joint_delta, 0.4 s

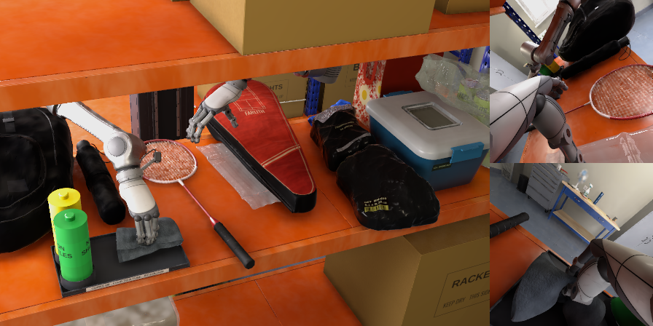R joints 71 65 -82 85 55 -41 56, 808 -378 59, 10 0 -99, 99 -1 10, 9, tips 15 28 134, 25 52 135, 7 55 137, -11 52 131. L joints 73 35 -57 118 73 -68 19, 546 -88 154, 3 -2 -100, -25 97 -3, 104, tips 7 26 126, 25 -130 123, 7 -130 124, -11 -131 120. Torso joints 689. Base. Camera 1932 -745 1064, -73 41 -55, 45 89 5

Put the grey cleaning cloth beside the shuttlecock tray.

R483490501492479505513491t507549477i492475486m498483490r500495498 L517448524278634560145500t500502498i500500500m500500500r500500500 B500500500
